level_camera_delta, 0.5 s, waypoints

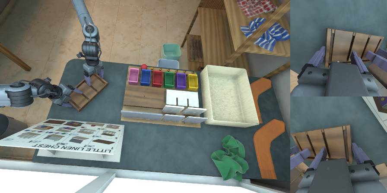R -356 755 289, 25 95 17, -58 28 -76, 84. L -255 754 415, -10 95 -30, -63 -29 -72, 84. Base. Camera 796, 6 92 38, 100 -7 0

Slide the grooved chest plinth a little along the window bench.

R535499499504455497496 L477497506497457502496 B500500500
